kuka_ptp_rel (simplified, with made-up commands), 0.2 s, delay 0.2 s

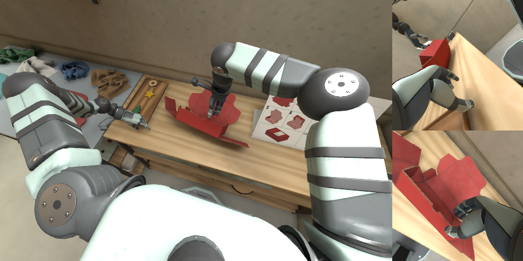R joints 110 -7 72 71 75 -21 -4, 458 66 969, -54 9 -83, 83 -10 -55, 34, tips 12 16 104, 18 63 105, 3 63 105, -10 63 102. L joints 109 57 -10 79 -47 -51 -106, 372 390 818, 4 -24 -97, -17 95 -25, 37, tips 13 -5 104, 12 -73 106, 5 -37 62, -8 -34 55. Torso joints 748. Base. Head 17 62. Camera 116 23 1462, 45 14 -88, 30 -95 0

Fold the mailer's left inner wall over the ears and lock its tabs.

R: PTP_REL {A1 -0.04, A2 -0.15, A3 -0.02, A4 -0.20, A5 0.05, A6 -0.03, A7 -0.06}
R: GRIP(34.9)
L: PTP_REL {A1 -0.20, A2 0.10, A3 0.21, A4 -0.20, A5 -0.01, A6 -0.13, A7 0.04}
L: GRIP(37.5)
